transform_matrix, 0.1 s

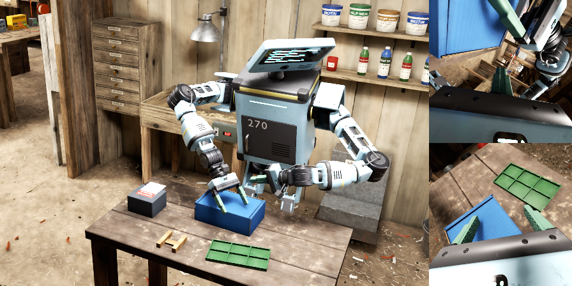R 576 41 104, 34 66 -67, 88 -47 -1, 97. L 429 59 152, -5 -94 -33, 17 -33 93, 0. Base. Camera 1999 573 1032, -84 -37 -40, -42 91 4
right matrix: 0.322 0.884 0.338 0.576 0.588 -0.466 0.661 0.041 0.742 -0.014 -0.670 0.104; gripper: 0.097
left matrix: 0.984 0.168 -0.052 0.429 0.007 -0.333 -0.943 0.059 -0.176 0.928 -0.329 0.152; gripper: 0.000
base: 0.000 0.000 0.000

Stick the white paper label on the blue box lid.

right matrix: 0.346 0.867 0.358 0.564 0.519 -0.494 0.697 0.021 0.781 -0.055 -0.622 0.131; gripper: 0.057
left matrix: 0.981 -0.175 -0.077 0.446 -0.139 -0.377 -0.916 0.064 0.132 0.909 -0.395 0.174
